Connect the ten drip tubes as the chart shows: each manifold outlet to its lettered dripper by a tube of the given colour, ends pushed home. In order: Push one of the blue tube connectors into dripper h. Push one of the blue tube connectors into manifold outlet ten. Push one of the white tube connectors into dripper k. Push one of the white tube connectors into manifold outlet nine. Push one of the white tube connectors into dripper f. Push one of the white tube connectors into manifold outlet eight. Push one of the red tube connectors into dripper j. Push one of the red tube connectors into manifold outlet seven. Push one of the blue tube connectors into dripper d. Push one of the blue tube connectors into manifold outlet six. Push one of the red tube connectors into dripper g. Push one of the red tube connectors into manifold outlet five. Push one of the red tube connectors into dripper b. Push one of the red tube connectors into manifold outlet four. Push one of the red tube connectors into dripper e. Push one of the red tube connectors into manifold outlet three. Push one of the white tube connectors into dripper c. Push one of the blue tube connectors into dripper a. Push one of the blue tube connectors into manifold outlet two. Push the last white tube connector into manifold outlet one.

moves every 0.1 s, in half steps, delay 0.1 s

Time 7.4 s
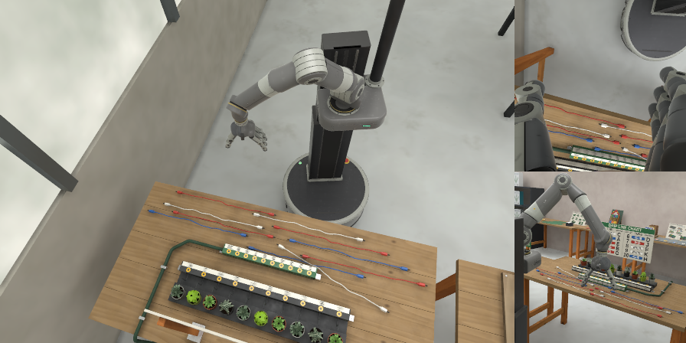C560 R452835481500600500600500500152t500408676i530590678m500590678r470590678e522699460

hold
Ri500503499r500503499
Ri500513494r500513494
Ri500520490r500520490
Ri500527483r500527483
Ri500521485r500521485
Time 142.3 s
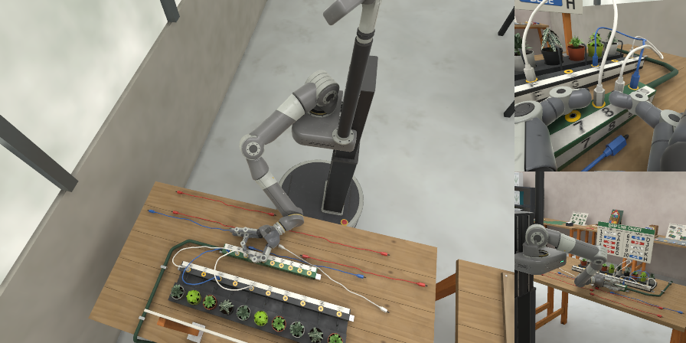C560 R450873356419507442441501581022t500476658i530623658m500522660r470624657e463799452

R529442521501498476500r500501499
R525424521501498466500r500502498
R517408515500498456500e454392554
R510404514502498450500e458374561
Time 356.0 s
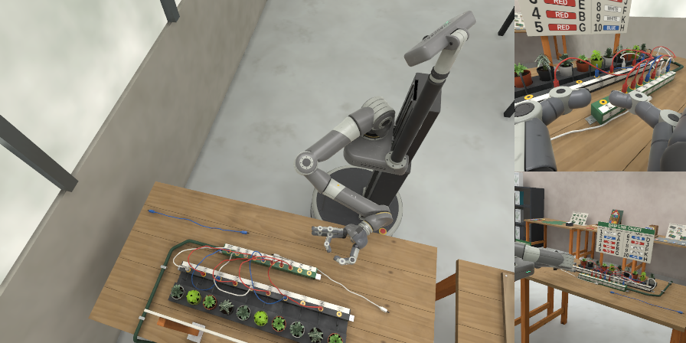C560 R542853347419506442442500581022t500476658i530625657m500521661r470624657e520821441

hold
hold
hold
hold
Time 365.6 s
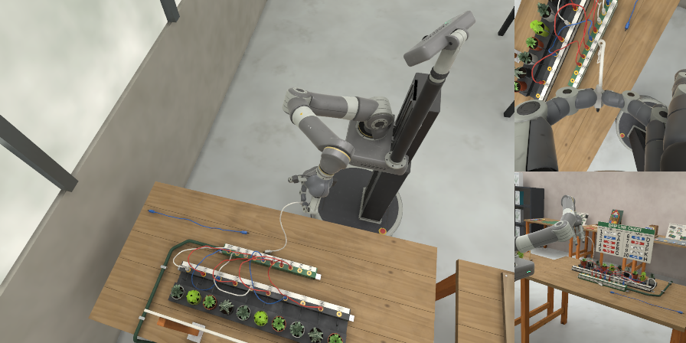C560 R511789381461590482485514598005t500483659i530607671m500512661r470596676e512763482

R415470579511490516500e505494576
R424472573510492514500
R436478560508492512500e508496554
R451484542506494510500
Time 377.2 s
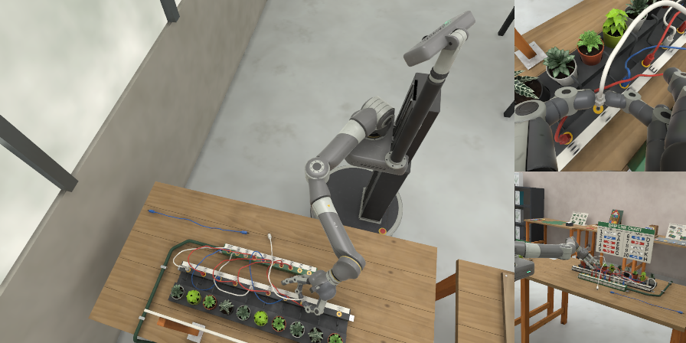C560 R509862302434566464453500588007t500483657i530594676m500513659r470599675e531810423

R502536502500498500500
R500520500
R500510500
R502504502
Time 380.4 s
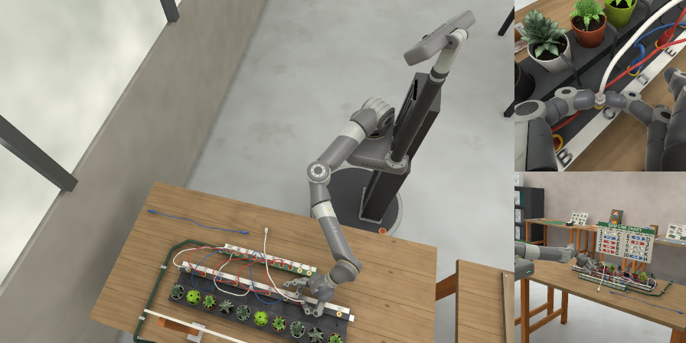C560 R509875302435567464452501588007t500483656i530594676m500513659r470599675e533817423

R502498502t500492501i500522488m500509500r500516490e498506504
Rt500487503i500521487m500515501r500521485
Rt500486503i500516489m500516501r500516487
Rt500488501i500511491m500509501
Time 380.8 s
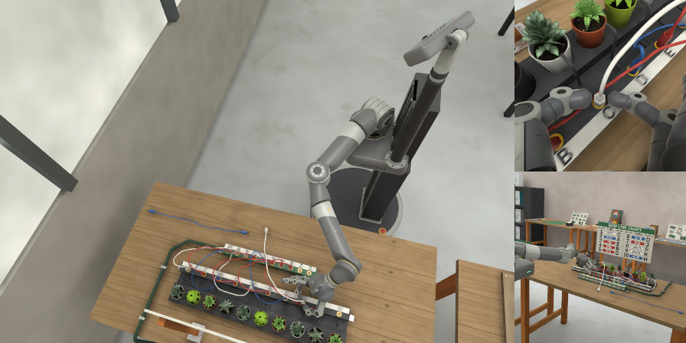C560 R509875302435567464452501588025t500475658i530616664m500523659r470618663e533817423

Rt500492500
Rt500495499
Rm500499500
Rt500499500
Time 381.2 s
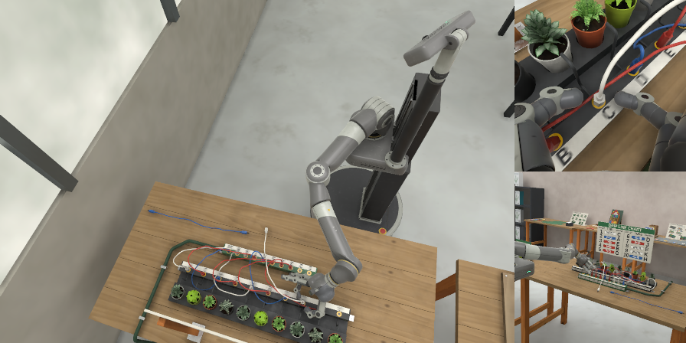C560 R509875302435567464452501588040t500465658i530624657m500529660r470624657e533817423

Rt500501500
Rt500502500
Rt500503500
R500498500t500504500
R500492500
R502484502t500503500
R506468504
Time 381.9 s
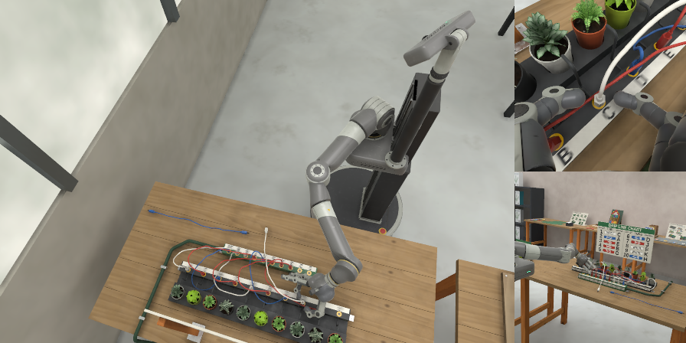C560 R509874303435567464452500588036t500469658i530625657m500528660r470624657e532816423

R512452508t500502500
R523434517t500501500
R535426527e484474513
R547418536t500499500e483472517
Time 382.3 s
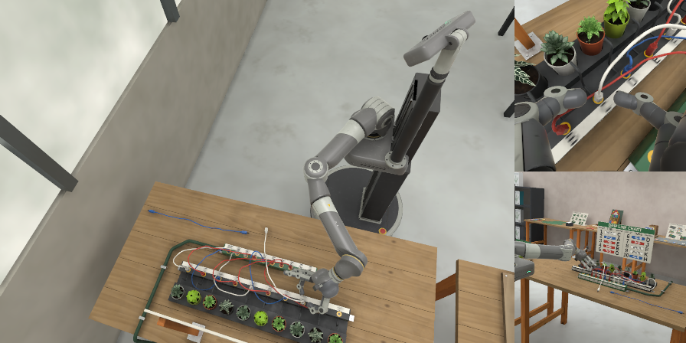C560 R513862305435566463451501587034t500470658i530625657m500528660r470624657e530812425

R560420546e483466517
R558428560504502496500e481466521
R553442574506504492500t500504500m500496500e479466525
R541460589506504488500t500505500
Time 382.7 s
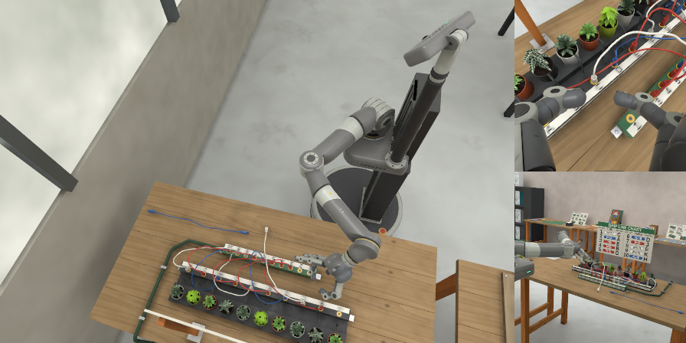C560 R525846317436568464451501587035t500469658i530625657m500528660r470624657e526805429

R532478601509504484500t500505500m500495500e462470553
R522488611511504480500t500504500m500495500
R518500617513504476500t500503500e459472577
R516504622513506476500t500503500e461474583
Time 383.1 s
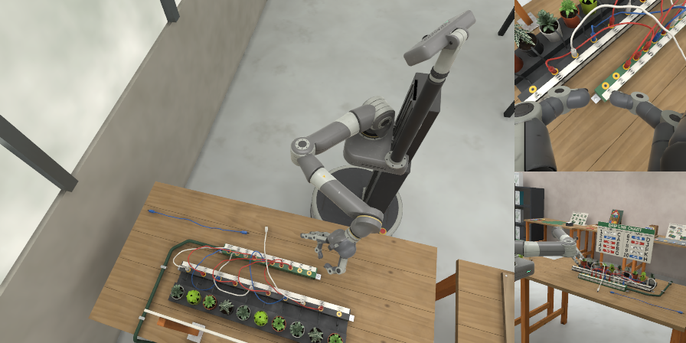C560 R532842340444577468453503588024t500475658i530625657m500522660r470624657e517799442

R514504620513506474500t500502498i500498502m500495498r500499502e467472585
R508504616515506473500t500501500i500501500m500500501r500501500e471480587
R494506608515506475500t500502499i500498501m500496499r500498502e475490589
R467510591513504476500t500500501i500500499m500502501r500499500e479510591
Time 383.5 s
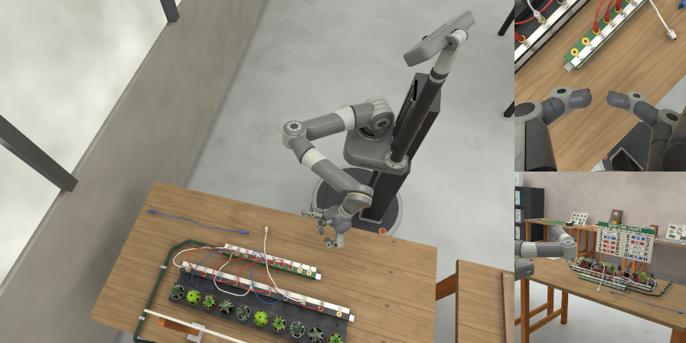C560 R534843369460589477457504590018t500477658i530624657m500519660r470625657e508795466

R443512574513506476500i500501499r500500499e485524583
R414516557513508476500r500503497e490532570
R395518542511510478500r500503497e494538562
R385520536507514482500e498540552
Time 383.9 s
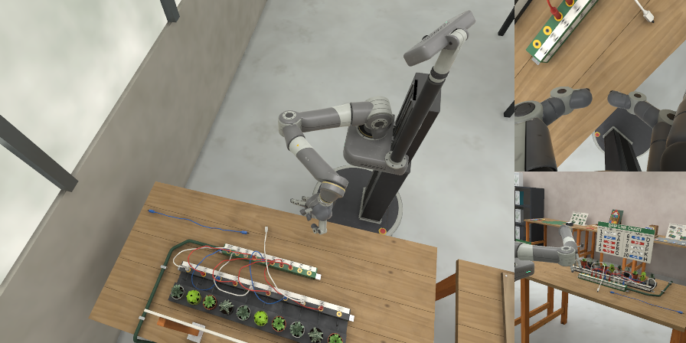C560 R520846381474595485461503592020t500477658i530622659m500520660r470620661e505800480

R381520536503518484500r500503497e501534538
R381518534502520488500r500503497e501524534
R383520534502522490500r500506494e501520522
R383520534502524490500e502522514
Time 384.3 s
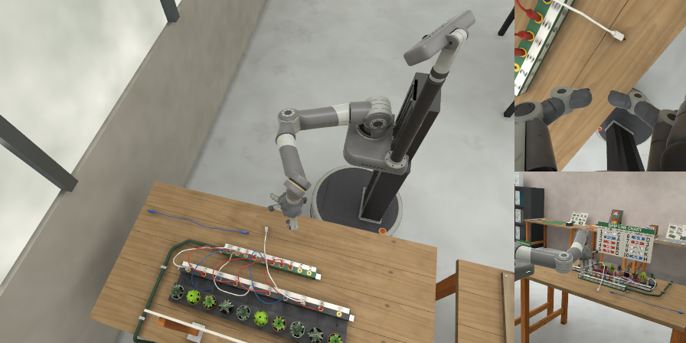C560 R491851389485599492476505597020t500477658i530623658m500520660r470618663e505809491

R383518534502524490500e502516502
R385520532502524492500e502512492
R389526524504524492500e501508476
R398530504504524494500e500502450
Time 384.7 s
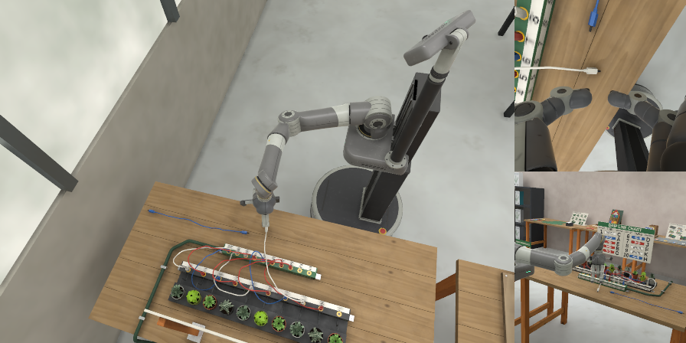C560 R465856396493600496495504600020t500477658i530623658m500520660r470619662e505811488

R408534487504524494500e504502430
R425542473502520496500
R441552464502516498500
R457554463502514500500
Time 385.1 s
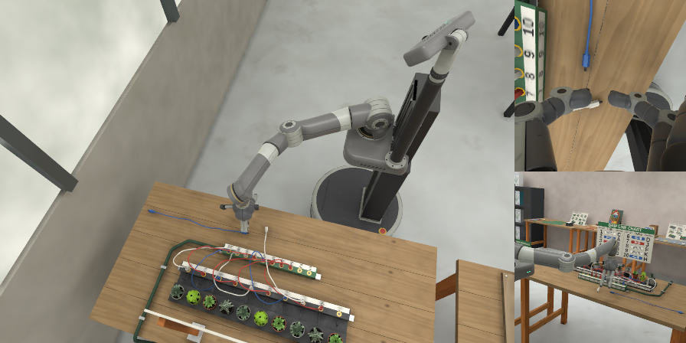C560 R448866391500600499510501600020t500477658i530623658m500520660r470619662e507811470

R469552467502512500500
R481544479
R492532488
R498518496
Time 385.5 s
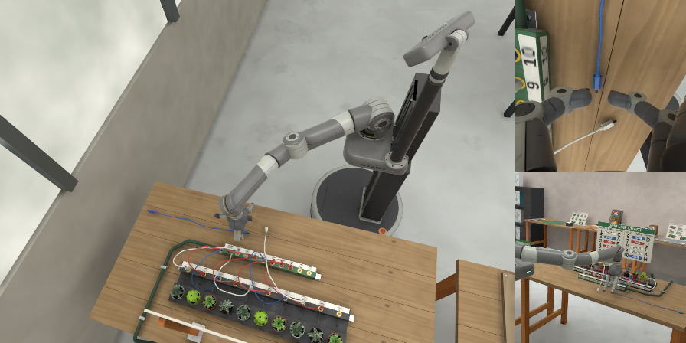C560 R444875387501600500515499599020t500477658i530623658m500520660r470619662e510812459

R500506498
hold
hold
hold
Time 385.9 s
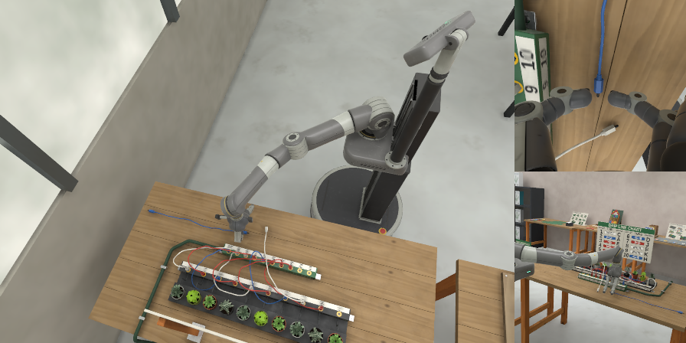C560 R444876387500600500515500599020t500477658i530623658m500520660r470619662e510813460

R500508500500502500500
R500520498
R502530498
R502536500
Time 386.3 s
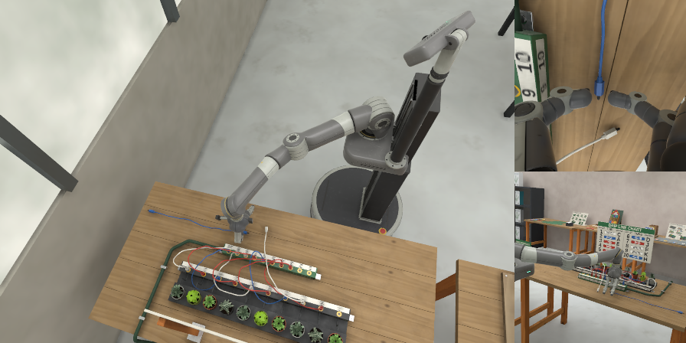C560 R444879386500600500516500599020t500477658i530623658m500520660r470619662e510813459

R500532500e506522498
R500524500
R500516500
R500510500
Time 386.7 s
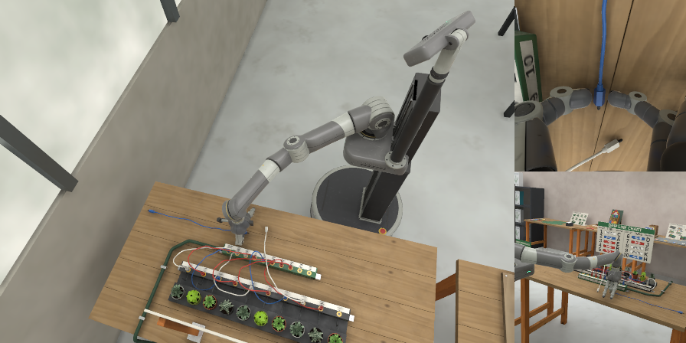C560 R444886386500600500516500599020t500477658i530623658m500520660r470619662e511817458

hold
hold
Rt500505499i500501499m500496500
R500500502m500495500
Rt500505500
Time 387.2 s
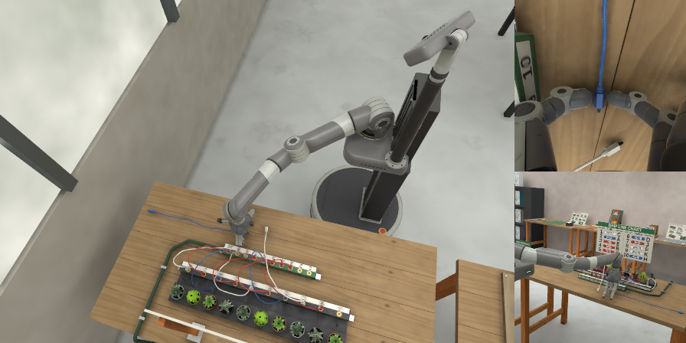C560 R444887386500600500516500599019t500478658i530623658m500520660r470619662e512818458

Rt500504500i500502498m500495500
Rt500503500m500495500
R500500500t500499500m500499500
Rt500501498i500501499m500496497r500504496
Rt500503498i500500499m500494497r500503497
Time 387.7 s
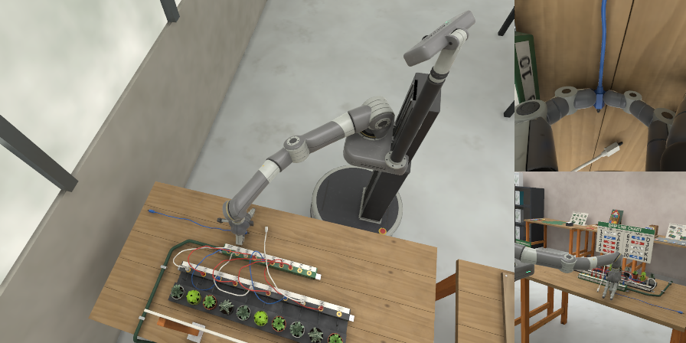C560 R444887386500600500516500599009t500482658i530622660m500514660r470619662e512818458

Ri500499500m500495498r500503498
hold
Rt500503499i500502498r500502498
hold
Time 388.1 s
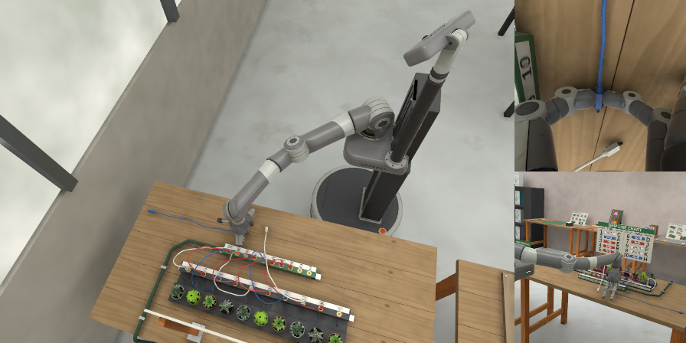C560 R444887386500600500516500599007t500483657i530617664m500513659r470620661e512818458

Ri500503497m500496498r500498501
Rr500496503
hold
R500500500
R500496500
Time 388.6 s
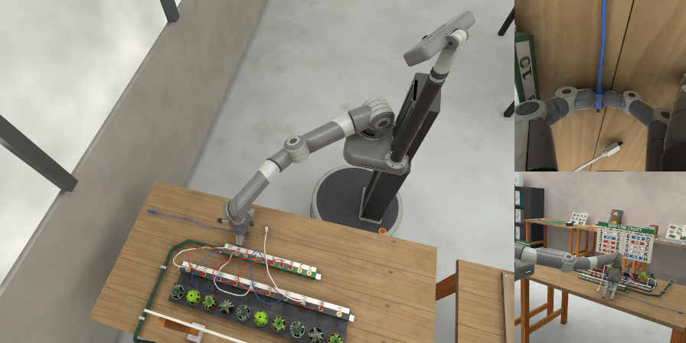C560 R444887386500600500516500599006t500483658i530615665m500513659r470616664e512818458

R500490500498500500500
R504474502496500502500t500504498i500504497m500494497r500499501
R506456506496498504500
R512434512494496504500t500505498i500504497m500493497r500498502
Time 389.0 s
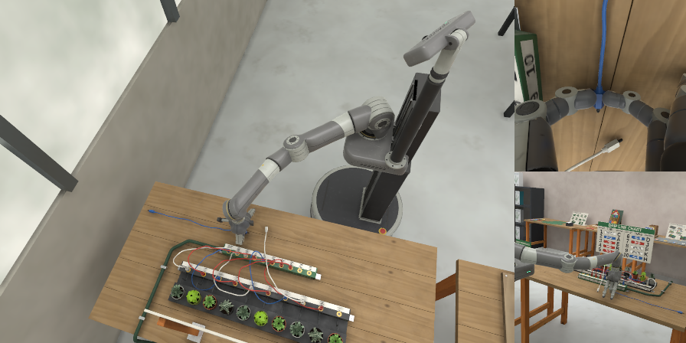C560 R444884386499600499516501599006t500483658i530615666m500513659r470616664e511817460

R521418517494496506500t500506497i500501499m500492496e482484563
R529404523492494506500e485482573
R535394527492494506500t500507497m500490495r500502498e486472573
R537390531492494506500i500498501m500489494e488462568
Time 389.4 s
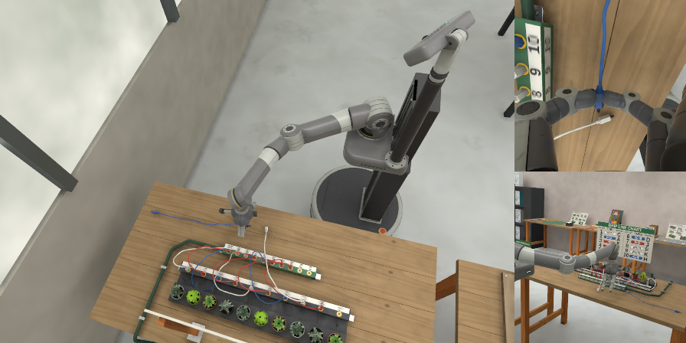C560 R448867390494600494512507599006t500483658i530617663m500513660r470614666e507814475

R539392531492494506500t500507496i500497502m500488494r500501499e490454560
R539390531494494504500t500508495i500495503m500487493r500496502e496450556
R539390531494494504500i500494504r500495504e498442550
R539390529492494506500t500509495i500494504m500485492r500494504e502440552
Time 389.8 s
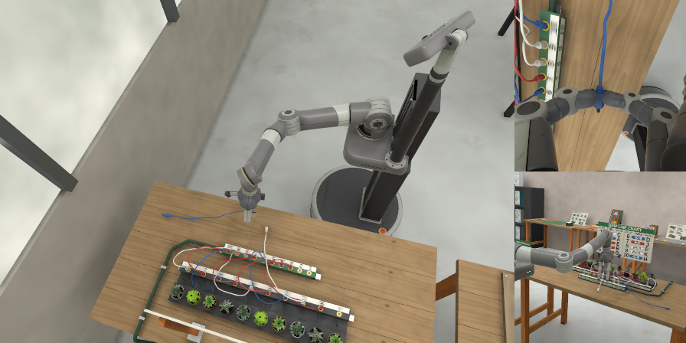C560 R457843396487598488508513599006t500484658i530614665m500513660r470615665e505805490

R541392529492494506500e506438550
R547396524494494506500t500510494i500496502m500484491r500498501e507436540
R555402520494494506500i500497502r500497501e509442536
R566406512494494508500t500511494i500497502m500483490r500497502e513438536
